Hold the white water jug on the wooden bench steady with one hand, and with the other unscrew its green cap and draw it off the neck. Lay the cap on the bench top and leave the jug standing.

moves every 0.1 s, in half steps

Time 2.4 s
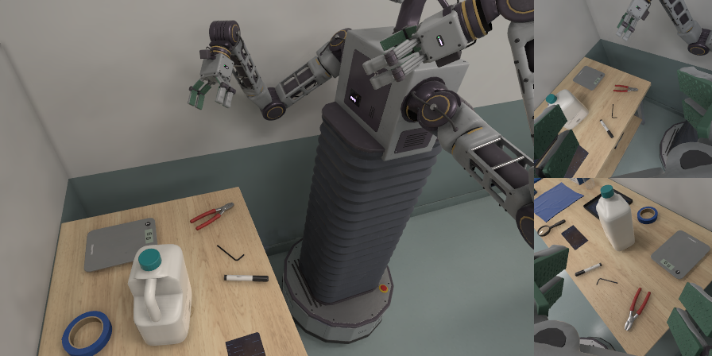C541 R461617463482567428423536553112e511658549 L556558402433562541549496587112e637607345

R501498503 L503498503
hold
Le492502499
R502496505 L500496504
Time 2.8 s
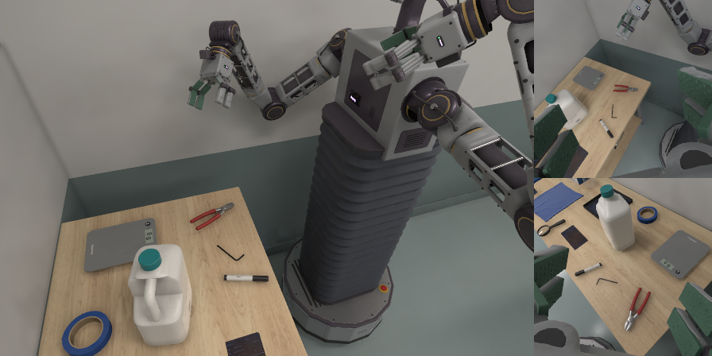C541 R461617463482567428423536553112e511658549 L556558402433562541549496587112e637607345

Le486504497
Le480506497
Le480508497
Le482506497
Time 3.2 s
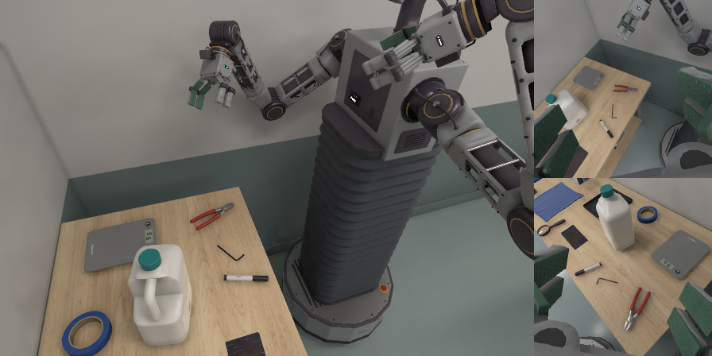C541 R461617463482567428423536553112e511658549 L556558402433562541549495587112e633608345

Le475510497
R502498501500500500460 L500500504500500500460
R502504494499498502460 L487508500503498499460e481514499
R502514484496498505460 L469522492506494496460e483522500
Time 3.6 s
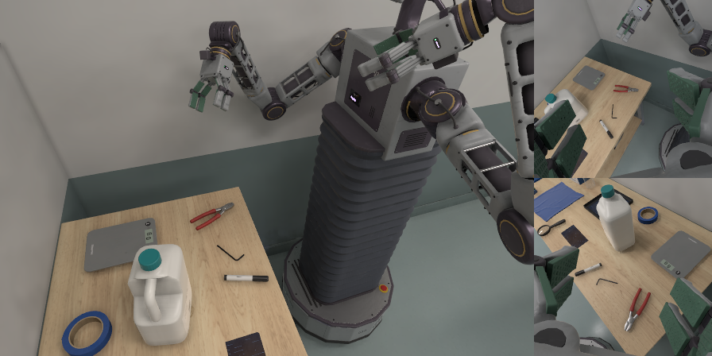C541 R461617462482567428423536553088e511658549 L554559402433561541548494588089e629610344

R501524470495496507460 L445536486508492495470e482528502
R500530460495494509474 L427546479512488492500
R499538452494494511500 L414554474514486490500
R500544449493494512500 L406560471515484489500
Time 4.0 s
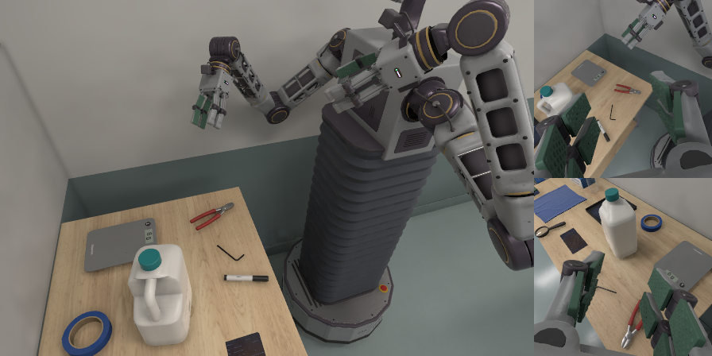C541 R461625452480563425419532548052e514662548 L538570396433562541539483590068e626615345

R501542447493494512500 L402562472515482489500e498508499
R503542446493494512500 L402562472514480490500e478510500
R503542446493494512500 L400560471512480490500e464512499
R501544445491494512500 L400558471513480488500e451512501
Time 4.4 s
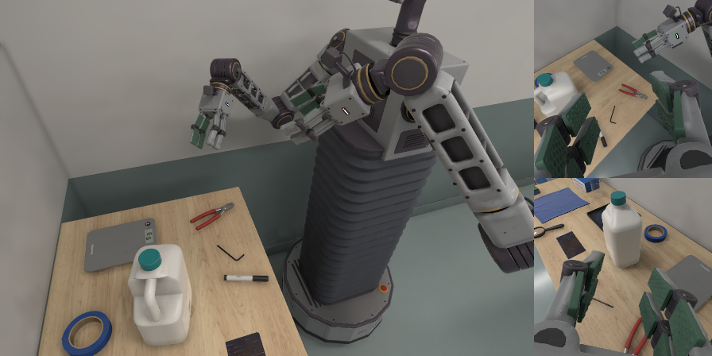C541 R461634440479558421414527543052e519666546 L517583390434564539525470592068e622617345

R501544447493494512500 L398558470512478485500e435516503
R501544447493494512500 L397560472510478485500
R501542447493494512500 L399560473508476484500
R501542447493496512500e520512475 L400560471507474481500
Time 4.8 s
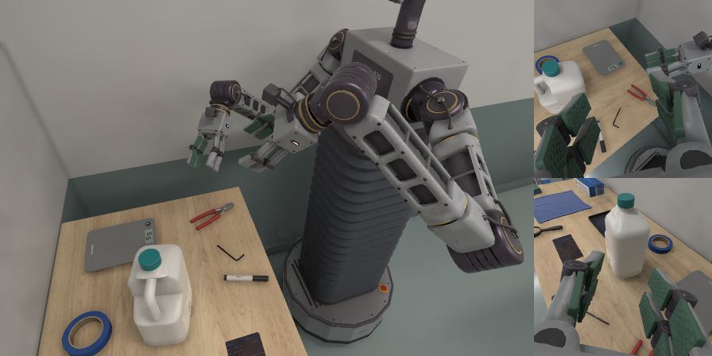C541 R460644428478552418410522538052e523669543 L495596383437570534507461592068e608621346

R501542447493496512500e521510474 L400560471503474480500
R503544446493494512500 L400560471501472479500
R499542446493496512500 L402562470500468477500
R499542446493496512500 L402564470497464473500
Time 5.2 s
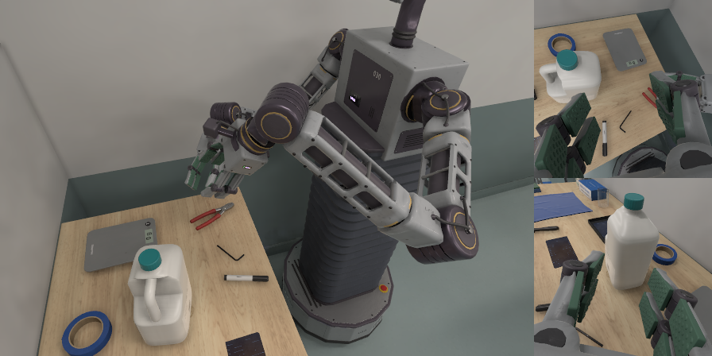C541 R460654416476547415407515534052e526671539 L473609376444580524481460590068e590622351

R497542445493496512500 L403564468493462472500
R496542447493496512500 L408564467489460472500
R497536452493496512500 L420560470486458474500
R498532459495496513500 L431554474484460475500
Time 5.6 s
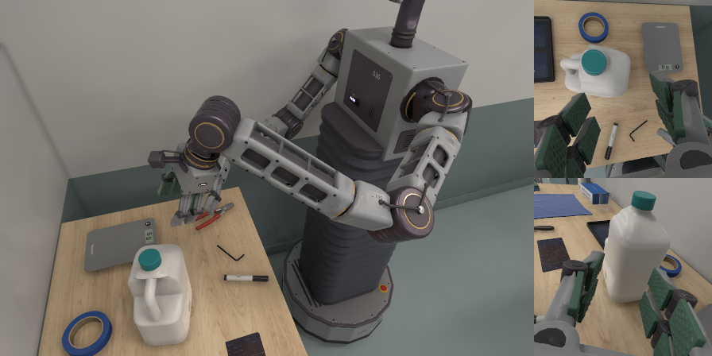C541 R459663405475541412405509531052e528671534 L454623369458591505450473582068e571618360

R497528463496496511500 L441548476484460475500
R496526464494498511500 L451546477481462476500
R493524467494498511500 L457542477480462480500
R495522473496498509500 L468536482481468482500
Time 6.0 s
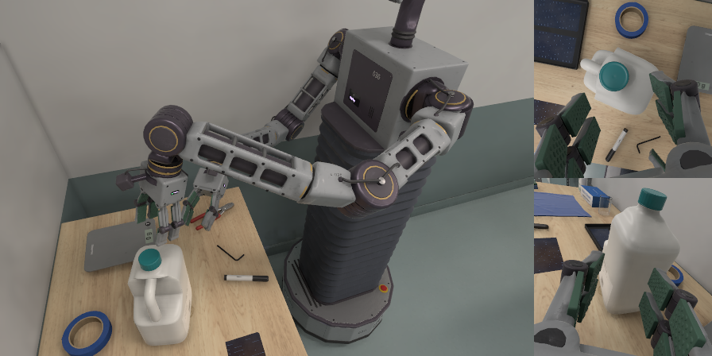C541 R457669397474536410404502529052e528671530 L443634364476596485427492568068e555612372

R496516477497498507500 L480526486484474485500
R498508489 L492514493489484494500
L501502498494492498500
R503494503499500502500 L504494501497498501500
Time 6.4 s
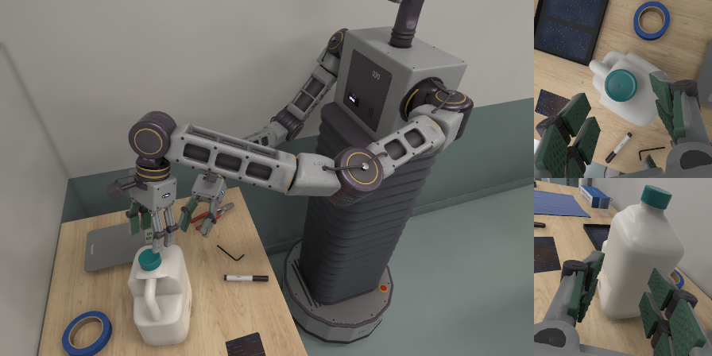C541 R456671394474535410404500528052e528670528 L441638362483596478420500560068e549609378

L503494503
hold
hold
hold
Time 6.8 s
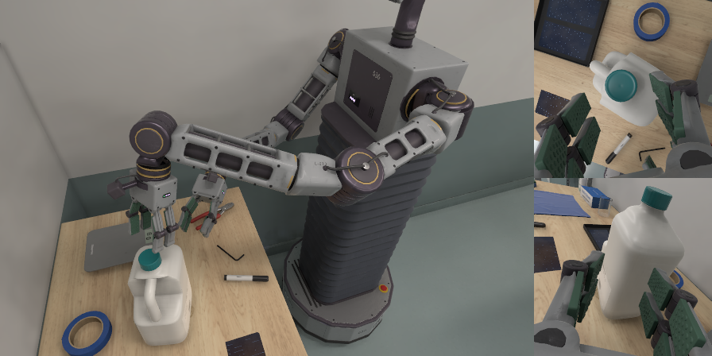C541 R457671394474534410404500528052e528670528 L441637362483596477420500561068e549609378

L502494505
R503494503 L506492507
R505492504 L506492507
hold
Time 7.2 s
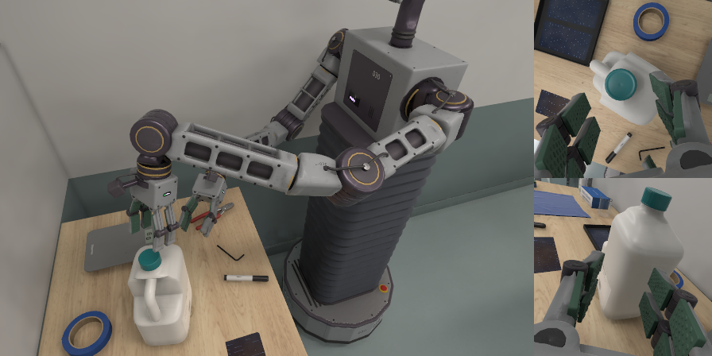C541 R457670394474534410404500528052e528670528 L441637363483596477420500561068e550609378

L502496505
hold
L501498503
R500496504 L499510497503500499500
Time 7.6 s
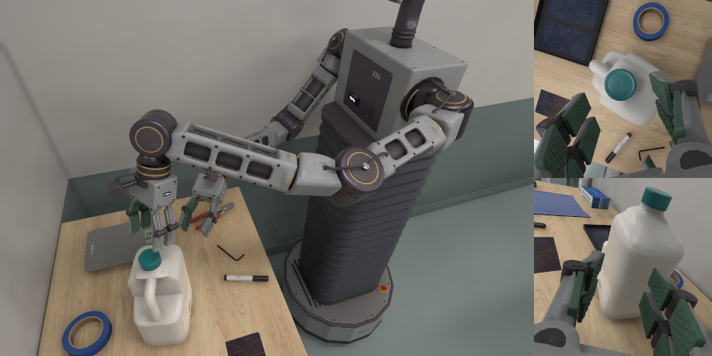C541 R457671394474534410404500528052e528670528 L441637362483596477420500561068e549609378

L495526492506500496500
L492538486507500494500
L492542488507500494500
L495538492
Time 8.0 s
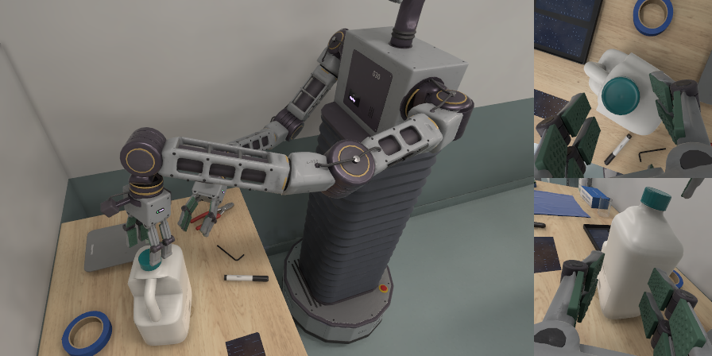C541 R457671394474534410404500528052e528670528 L439645360486597482420500561068e546608383

L498532495503500499500
L501524498
L502516501
L504508501
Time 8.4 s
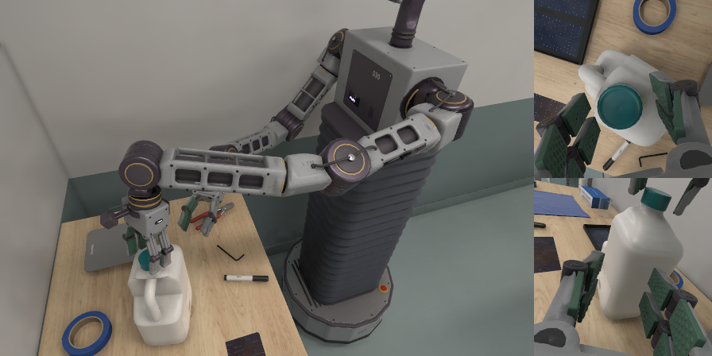C541 R457670394474534410404500528052e528670528 L438651358487598483420500561068e544609386

hold
hold
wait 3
L509496505
hold
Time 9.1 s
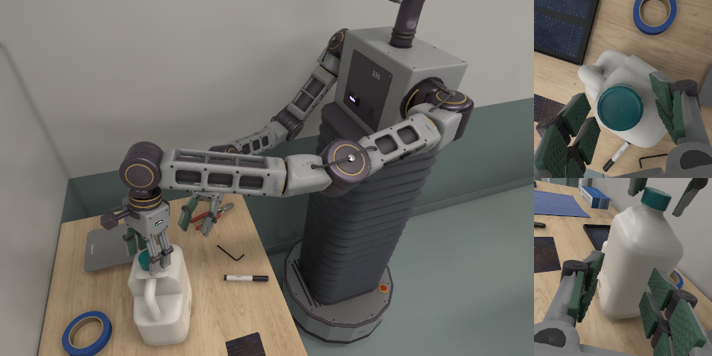C541 R457671394474534410404500528052e528670528 L438651358487598483420500561068e545609385

hold
hold
hold
L505496504500500500460
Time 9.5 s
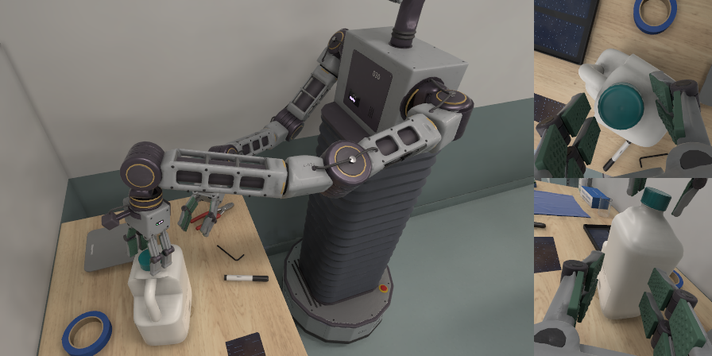C541 R457671394474534410404500528052e528670528 L438651358487598483420500561068e545609385

L505496504500500500460
L505496504500500500460
L505496504500500500460
L504496506500500500490
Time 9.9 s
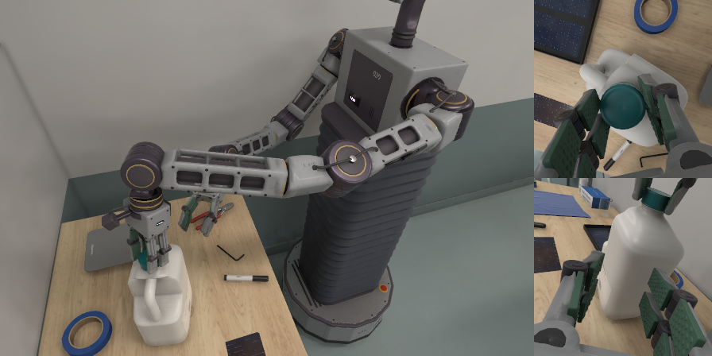C541 R457670394474534410404500528052e528670528 L438651358487598483420500560045e545609385

L504496506500500500490
R501496503 L504496506500500500490
Re502498490
hold
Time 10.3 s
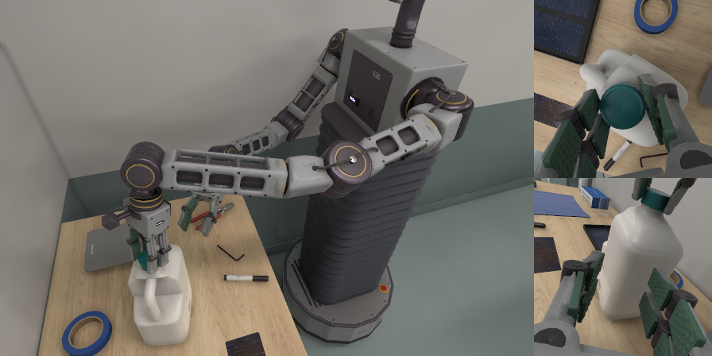C541 R457670394474534410404500528052e528670528 L438651358487598483420500560045e545609385

hold
hold
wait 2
L506494507500512500500
L508492507501528498500
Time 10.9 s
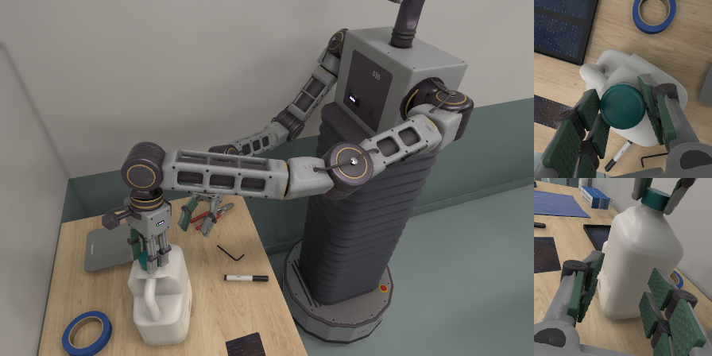C541 R457670394474534410404500528052e529670528 L438651358486598484423500564045e546610384

L512490509501552496500
L516488508503568497500
L521488508502578494500e511486483
L521488506503584493500e501468492
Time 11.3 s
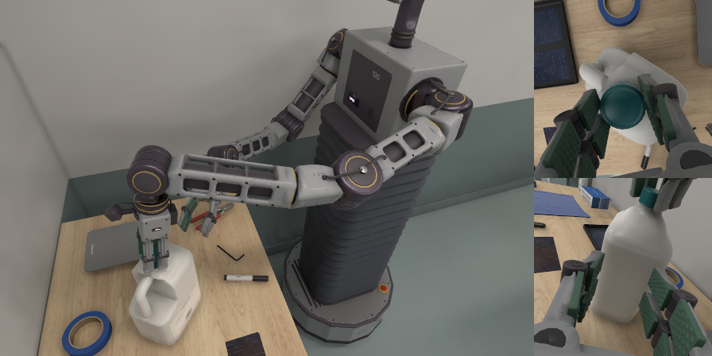C541 R457670394474534410404500528052e529670528 L440651359483598493461500592045e550611378

R502496505 L519488507504582491500e492458505
L517488506502578490500
L515488506500578489500
L516488508500578489500
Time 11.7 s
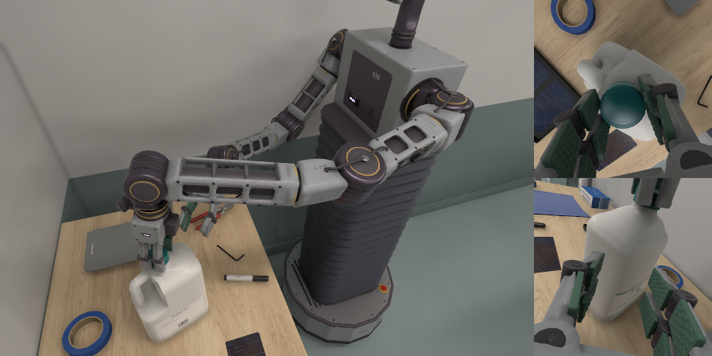C541 R456671394474534410404500528052e529670528 L442651359486599501510500600045e550606377

L518488509498576489500
L519488511496578488500
L519488511495580490500
L519488511495582490500
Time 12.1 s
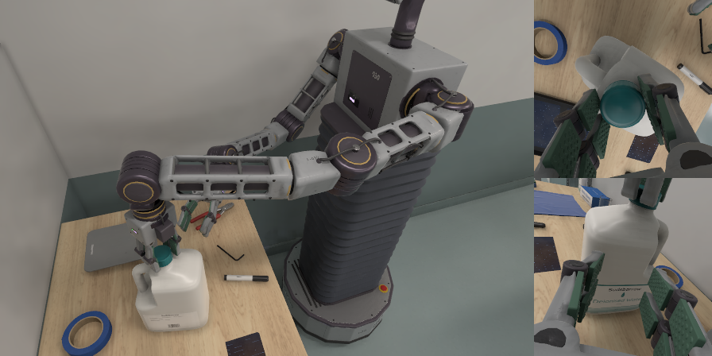C541 R456671394474534410404500528052e529670528 L444651360495600504567500575045e546603382

L521488512493584491500
L523488513492588493500
L519488511496590494500
R506494502 L513488505497588497500
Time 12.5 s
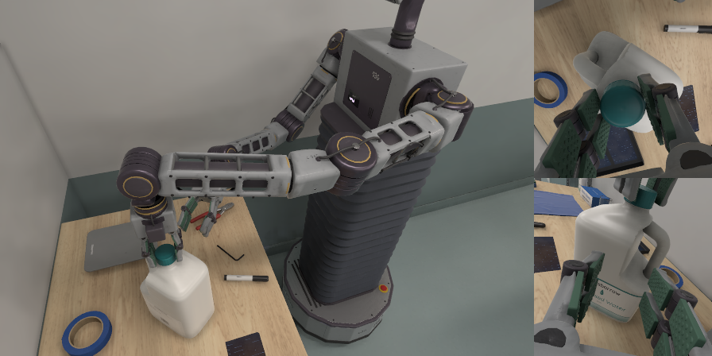C541 R456671394474534410404500528052e529670528 L446651360499600501598501521045e546603382

L510488508499588497500
R503496503 L510488508499588497500
L508488507499588497500
L509488505499586497500
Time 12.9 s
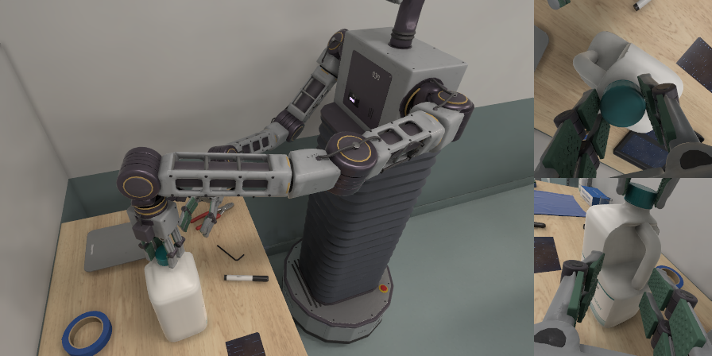C541 R457671394474534410404500528052e529670528 L446651361499600501592501460045e546602382

L510490508499584497500
L510492508499578497500
L511494506499564497500
L511496506499548497500
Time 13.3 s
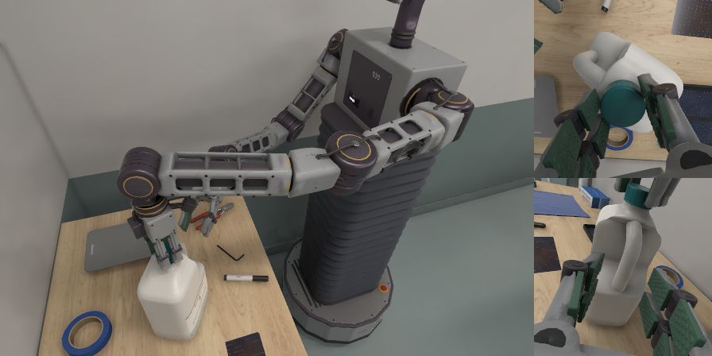C541 R457671394474534410404500528052e529670528 L446651361499600501561501421045e546602382

L509496505499530497500
L509496505
hold
hold
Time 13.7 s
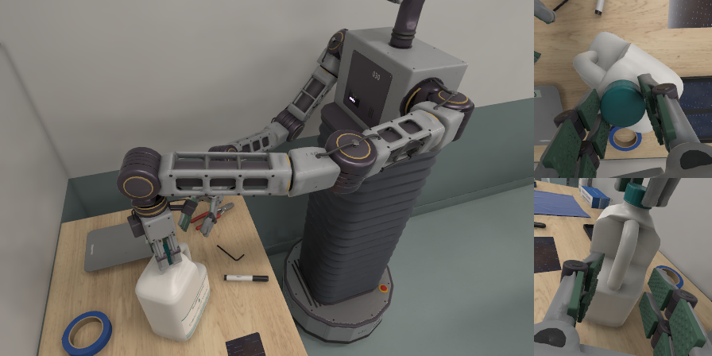C541 R457671394474534410404500528052e529670528 L446651361499600501554501416045e546602383

R502496501
R498500482 L507496505
R495504462
R492508448
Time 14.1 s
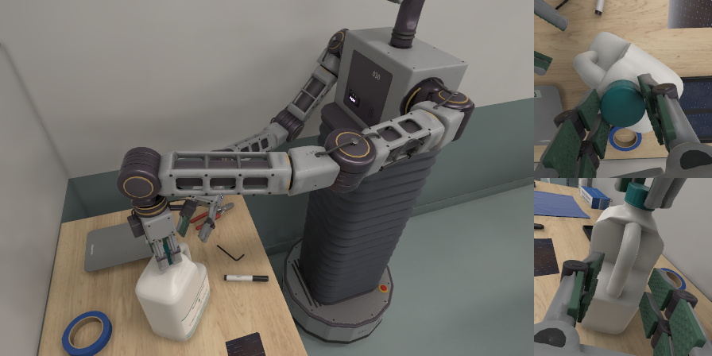C541 R456672389474534410404500528052e528668524 L446651361499600501554501416045e546602383

R489510445 L505496504
R489510451
R491510462
R493508472 L506496507
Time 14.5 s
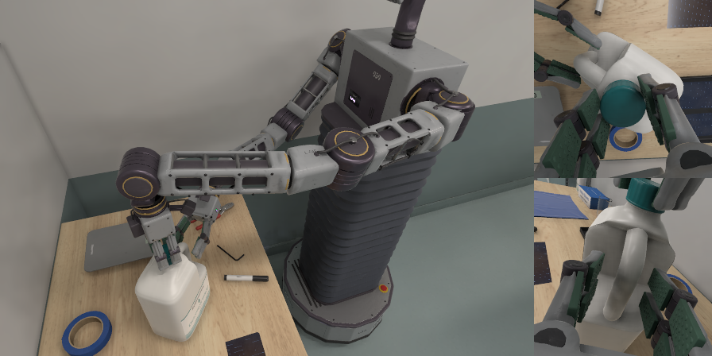C541 R453675378474534410404500528052e526661514 L446651361500600501553501415045e545601384

R496504482
R498500493
R502498501
hold
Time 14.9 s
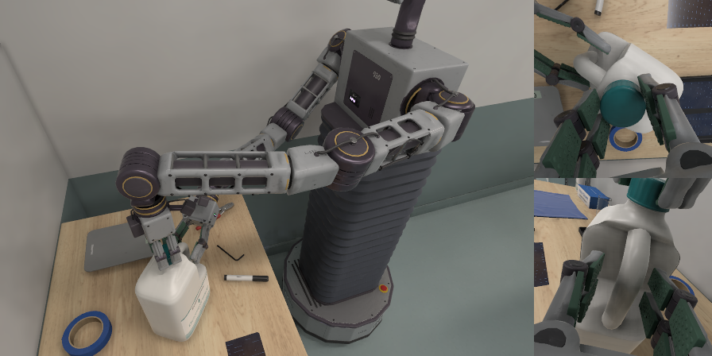C541 R453676376474534410404500528052e525659511 L446651361500600501553501415045e545601384

hold
hold
hold
hold
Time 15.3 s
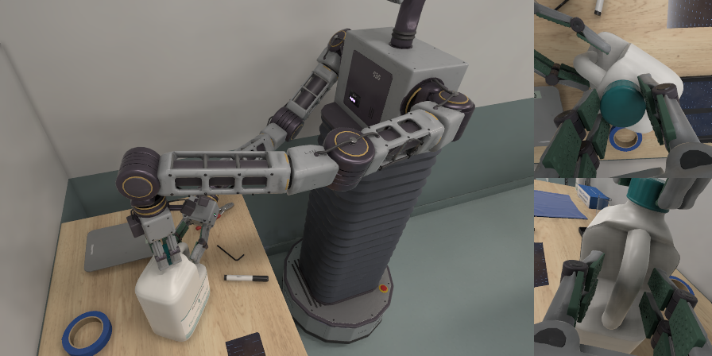C541 R453676376474534410404500528052e525659511 L446651361500600501553501415045e545601384

hold
R502496505498500499460
R502496505498500499460
R502496505500500500460
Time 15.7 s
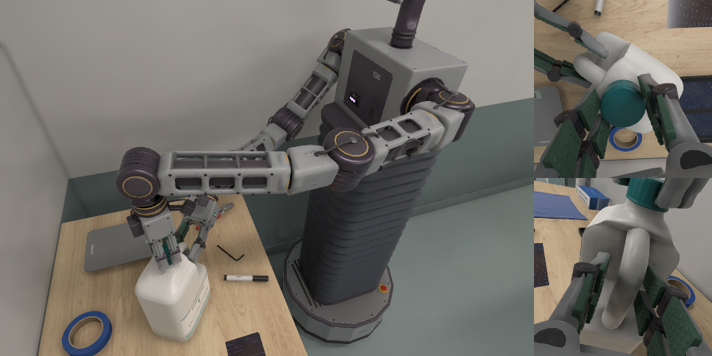C541 R453676376474534410404500528030e525659512 L446651361500600501553501415045e545601384

R503494503500500500461
hold
hold
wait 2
L506496507498480499500
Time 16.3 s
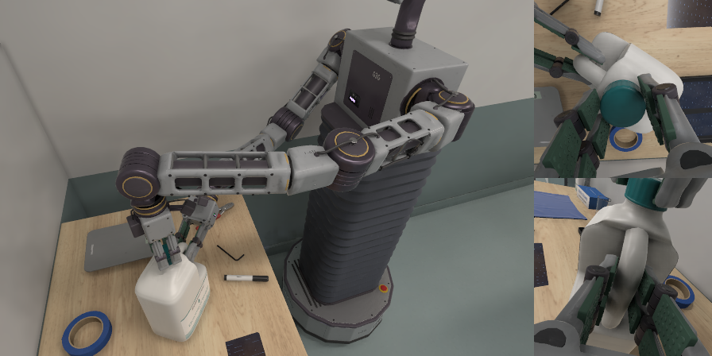C541 R452676376474534410404500528023e525659512 L446651361500600501553501415045e545601384

L506494507498458499500
L506494507498434499500
L506494507496418499500
L506494507496410499500
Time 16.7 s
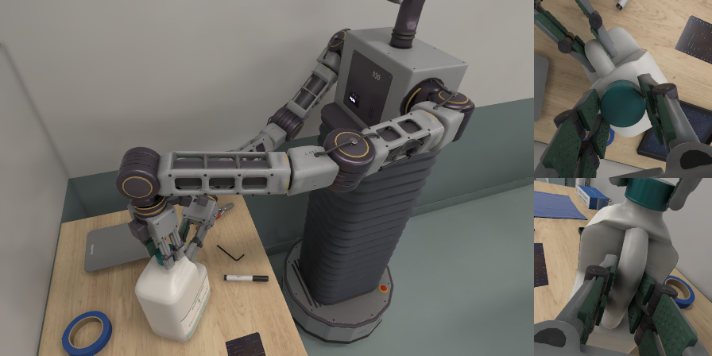C541 R452676376474534410404500528023e525659512 L446651361500600501586501449045e545601384

L506494507498410499500
L506494507496412499500
L506492507496412499500
L506492507496412499500
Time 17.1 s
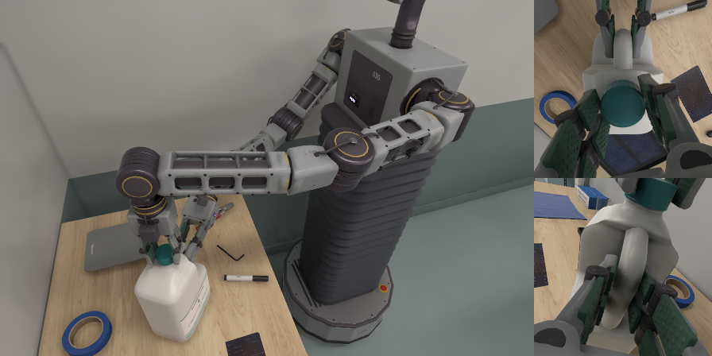C541 R452676376474534410404501528023e525659512 L446651360500600501600500502045e545601384

L506492507498412499500
L506492507497414501500
L506492507497414501500
L506492507498412499500
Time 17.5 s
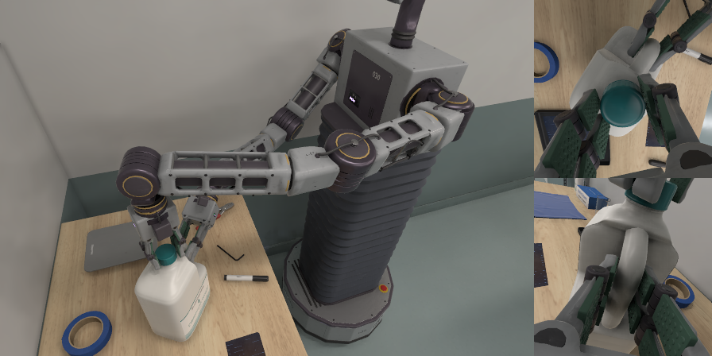C541 R452676376473534410404500528023e525659512 L446651360500600501576500565045e546602383

L504492506498412499500
L504490508497412501500
L504490506497412501500
L504490506497414501500
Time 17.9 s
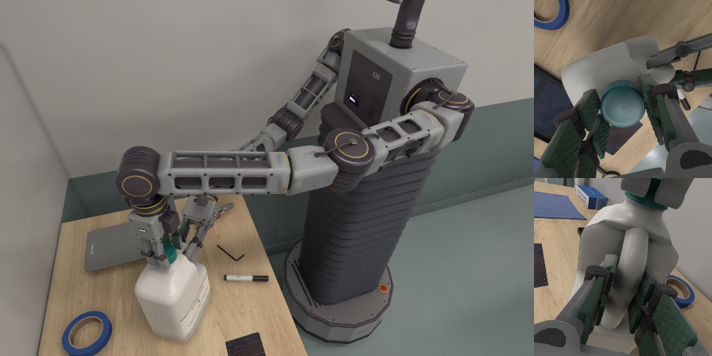C541 R452676376473534410404501529023e525659512 L446651361500600501531499595045e545602384

L504490506497414501500
L504490506497412501500
L504490506497412501500
L505490504497412501500
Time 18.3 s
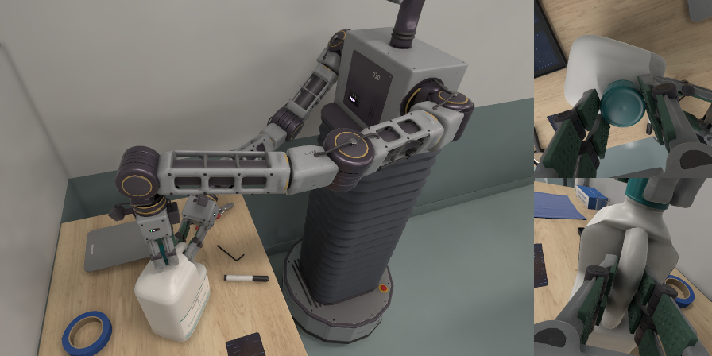C541 R452676376473534410404501529023e525659511 L446651361500600501463499593045e545602384

L505488504497412501500
L505488504496412500500
L505488504496412500500
L505488504496412500500
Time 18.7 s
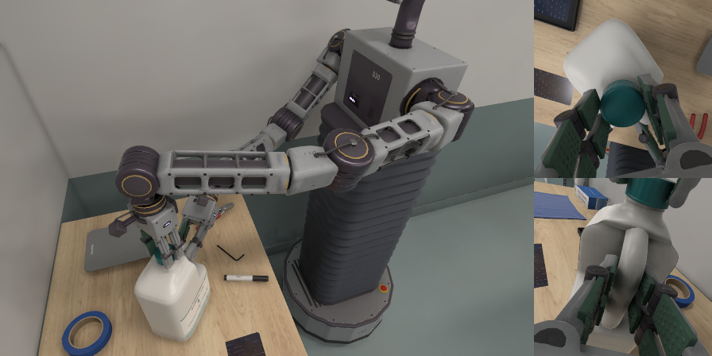C541 R452676376473534410404501529023e525659511 L446650361500600501416499554045e545602384

Re496490494 L505488504496412500500e484500526
L507488505496414500500
L507488505496414500500
L507486505496412499500
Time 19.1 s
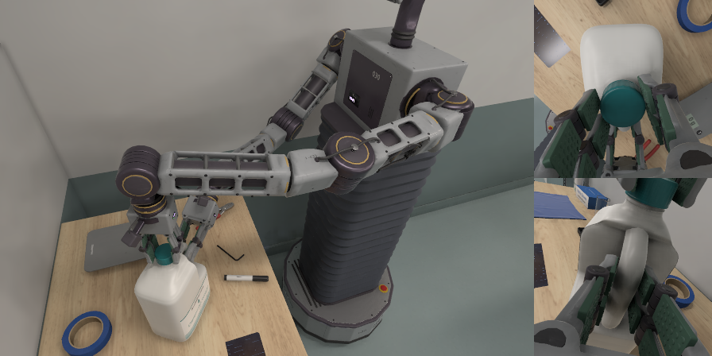C541 R452676376473534410404501529023e525659512 L446650361500600501400500495045e545603384

L507486505496412499500
L507486505496412499500
L507486505496414499500
L507486505498418499500
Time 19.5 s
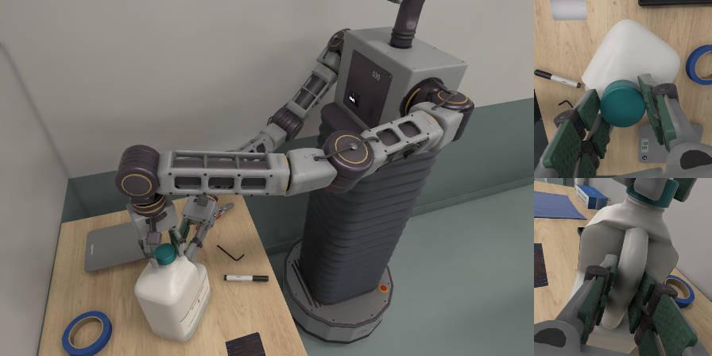C541 R452676376473534410404500529023e525659512 L446650361500600500421500438045e545603384

L509488505498428499500
L506496507497440501500
L507498505497452501500
L507498505499464502500
